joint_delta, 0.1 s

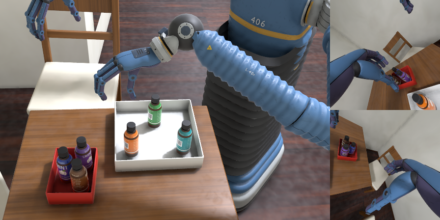R joints 83 53 -43 109 63 -99 41, 740 -348 309, 0 0 -100, 100 0 0, 116, tips 15 -27 139, 23 111 142, 6 111 142, -11 111 137. L joints 87 28 -64 107 47 -70 42, 790 -61 251, 30 -17 -94, -79 51 -35, 71, tips 15 2 142, 23 -85 142, 6 -85 142, -10 -85 138. Torso joints 233. Camera 1288 455 853, -59 -43 -68, -63 77 6

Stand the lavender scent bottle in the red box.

done
